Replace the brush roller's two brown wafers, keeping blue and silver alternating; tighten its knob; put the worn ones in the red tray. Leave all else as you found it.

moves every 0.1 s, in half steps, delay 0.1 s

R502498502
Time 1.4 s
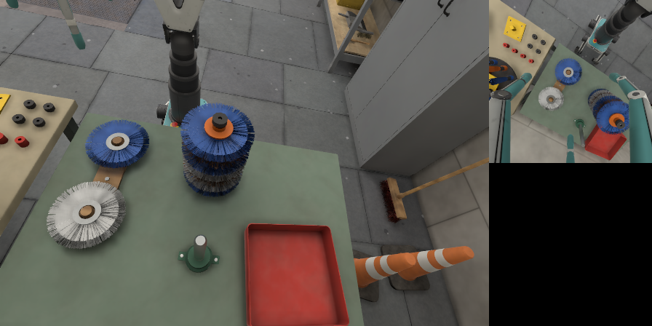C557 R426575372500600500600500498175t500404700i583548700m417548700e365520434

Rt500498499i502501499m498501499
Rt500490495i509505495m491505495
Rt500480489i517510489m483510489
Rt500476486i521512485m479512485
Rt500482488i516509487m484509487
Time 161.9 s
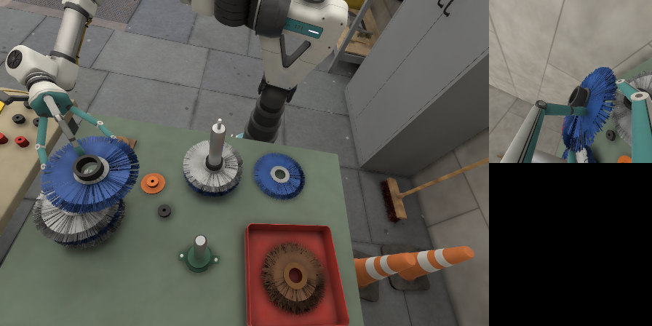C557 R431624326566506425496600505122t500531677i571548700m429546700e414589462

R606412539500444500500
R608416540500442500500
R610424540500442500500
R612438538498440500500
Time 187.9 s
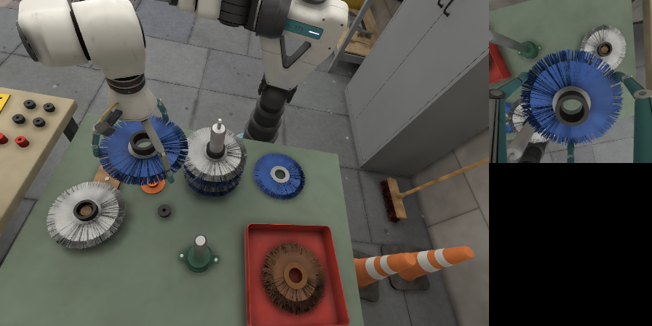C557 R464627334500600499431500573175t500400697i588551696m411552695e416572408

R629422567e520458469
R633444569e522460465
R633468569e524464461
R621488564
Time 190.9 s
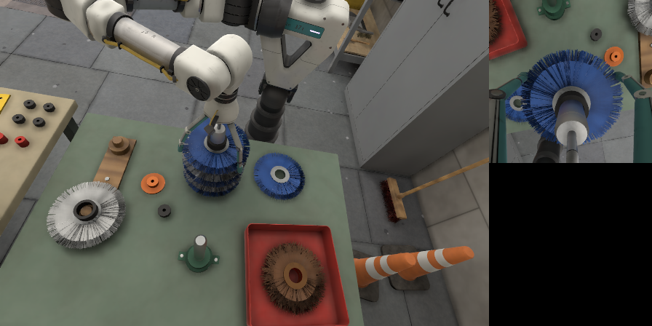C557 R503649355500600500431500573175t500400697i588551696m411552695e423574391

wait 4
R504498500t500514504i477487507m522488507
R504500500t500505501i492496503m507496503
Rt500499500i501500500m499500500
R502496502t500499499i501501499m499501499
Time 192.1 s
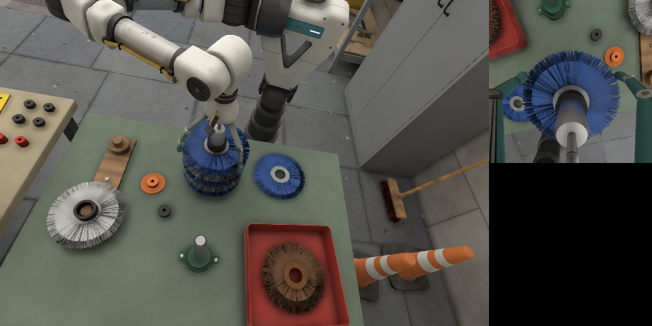C557 R503648354500600500431500573175t500397695i590553694m408553693e423574391

R447460473t500490494i508504494m493503495e480494543
R428478462t500494496m496502497e473510553
R404492451e471520559
R383496440i501500499e471522563
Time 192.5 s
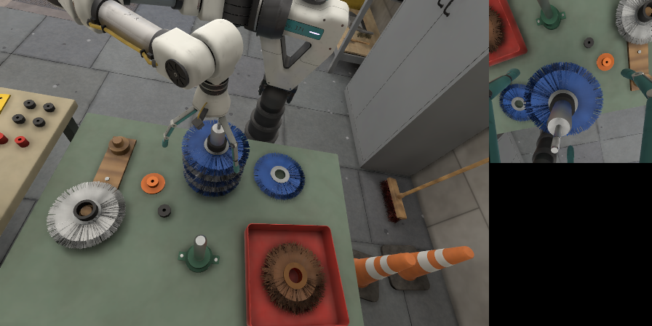C557 R495640350500600500431500573175t500385687i599558688m401557687e420572397

R371500433t500499500e475520557
R363506431e479516551
R363520431
R367536433
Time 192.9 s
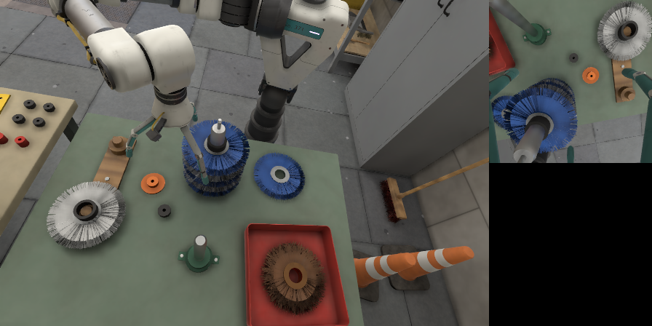C557 R475640340501600500431500573175t500384687i600558687m401558687e416575406

R373556436
R379572438
R383582440
R385586442
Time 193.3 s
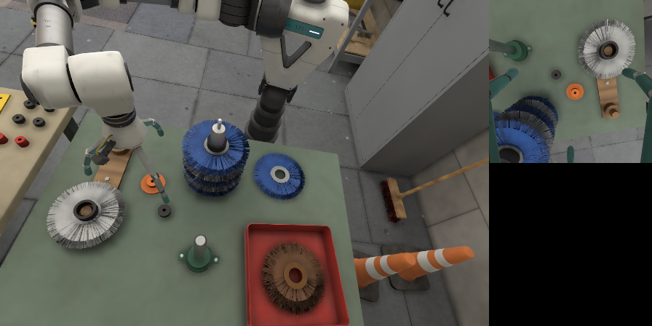C557 R453649328501600501431500573175t500384687i600558687m401558687e415579408

R387588442
R389588442
R395584447
R404580451e514526463
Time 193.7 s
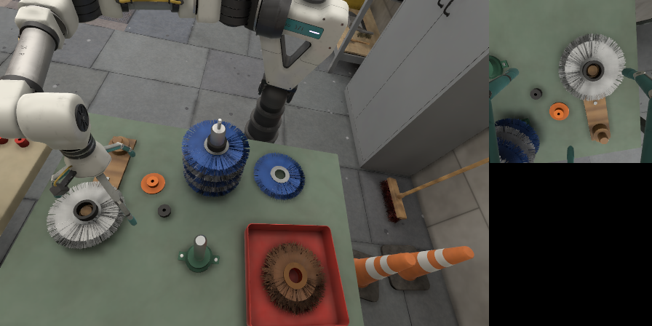C557 R434664318501600501431500573175t500384687i600558687m401558687e416584405

R426582462
R447586473
R471578485
R488564495
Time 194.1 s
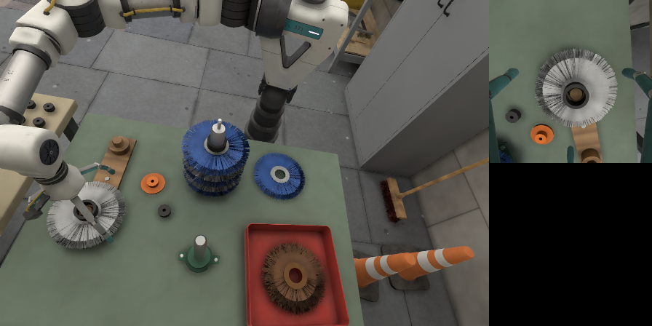C557 R420678311501600501431500573175t500384687i600558687m401558687e418588399

R498538500
hold
hold
hold
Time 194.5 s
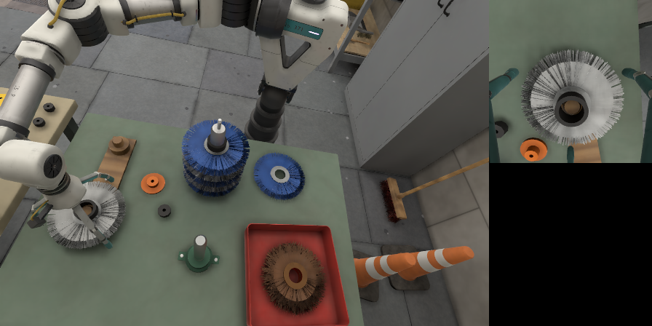C557 R418687310500600500431500573175t500384687i600558687m401558687e419592397

hold
Rt500505503i498499502m502499502
R504498504t500507505i496498504m504498504
Ri496498504
Rt500505504i495497504m505497504
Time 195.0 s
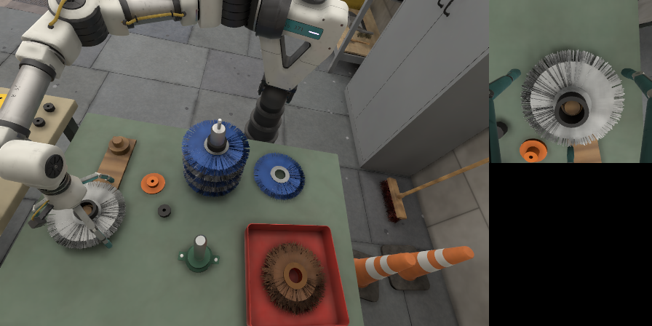C557 R418687310500600500431500573175t500388690i599557688m402557689e419592397

Rt500505504i495497504m505497504
R502496502t500506504i495497504m505497504
Rt500507503i496497503m504497503
Rt500507503i495497503m505497503
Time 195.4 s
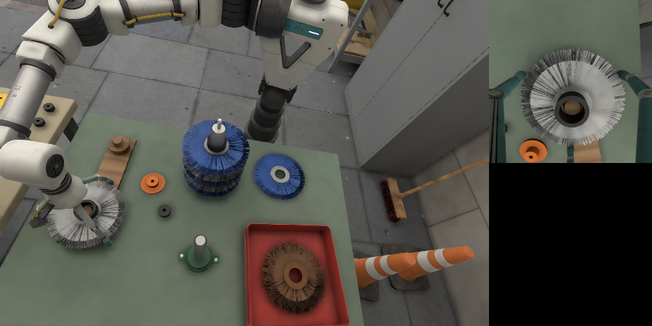C557 R418687310500600500431500573175t500395695i593553693m408553694e419592398

Rt500502501i499500500m501500500
Rt500507503i489494505m511494505
Rt500516505i478487508m522487508
Rt500523506i469482509m531482509
Ri470483509m530483509
hold
R502496502
R502492502
R502484502
R502474502
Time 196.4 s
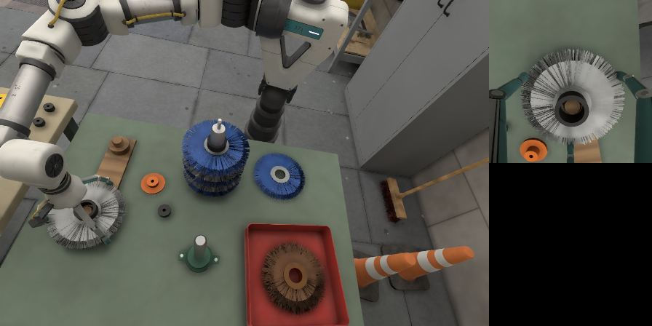C557 R418687310500600500431500573175t500401697i590552695m411552695e418592398

R504454502
R506436502
R518416509
R535406516
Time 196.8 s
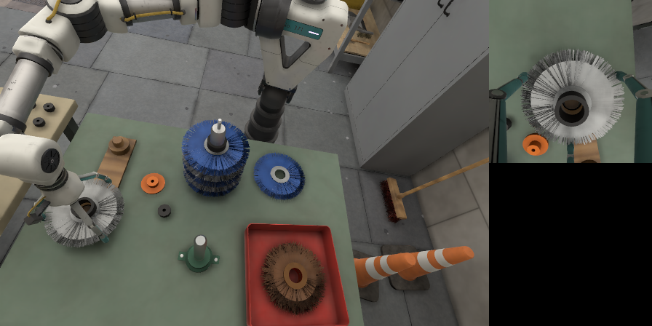C557 R418681311500600500431500573175t500401697i590552695m411552695e418590399

R557400529
R578398540
R594396549e488466535
R601394553e490466532
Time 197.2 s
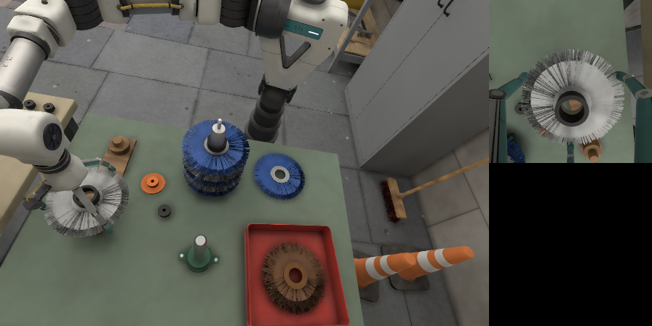C557 R425666314500600499431500573175t500401697i590552695m411552695e416585403

R605392555e495464524
R607392557
R607392557
R609392558
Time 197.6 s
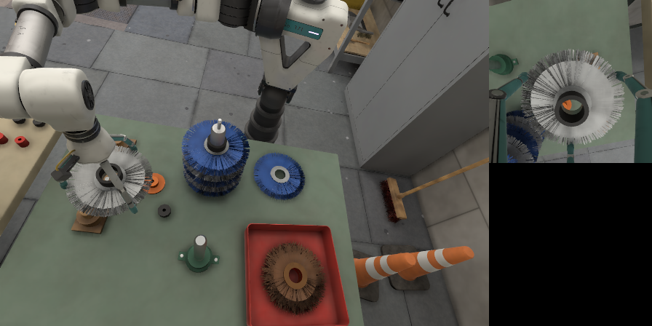C557 R442649323500600499431500573175t500401697i590552695m411552695e415579408

R607392555
R607392555
R609394556e511458487
R611398558
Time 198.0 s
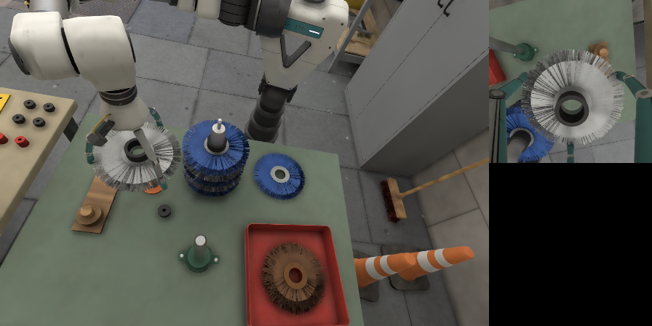C557 R460632332500600499431500573175t500401697i590552695m411552695e416573408

R617410560
R625430566
R627454568
R625472566e524470461
